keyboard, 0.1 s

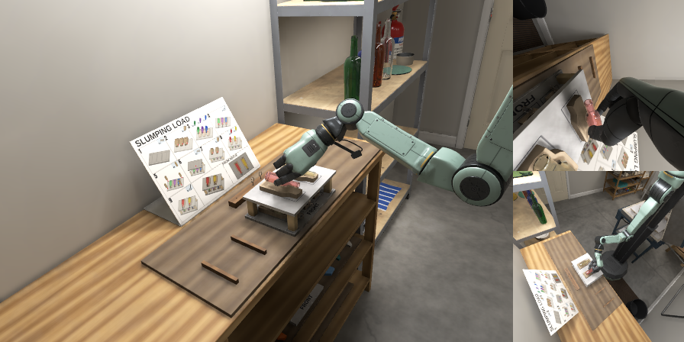R 21 556 906, -58 69 42, -59 0 -81, 14, tips 20 33 149, 21 77 150, 8 55 75, -13 52 68. Base. Camera 697, -5 50 86, 100 10 0

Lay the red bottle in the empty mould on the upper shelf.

> f4 s1 x14
